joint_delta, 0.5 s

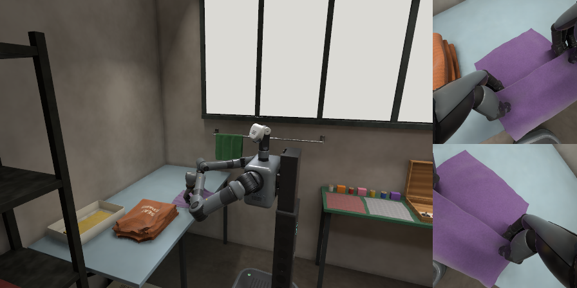R joints 49 50 -49 99 60 -91 43, 574 -190 844, -47 -11 -88, 88 7 -48, 1, tips 17 39 123, 24 57 125, 6 57 124, -13 55 121. L joints 48 35 -52 105 54 -87 79, 532 -1 847, -42 -28 -86, -88 -8 46, 3, tips 17 -39 122, 25 -58 124, 6 -59 124, -14 -58 121. Torso joints 599. Base. Camera -263 1351 1680, 40 -88 -26, -91 -42 -1

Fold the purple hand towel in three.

R507497501492502497496521t500490501i501507500m500507500r499509500 L505500504496505497497523t500512502i501492501m500493501r499491500 B500500500
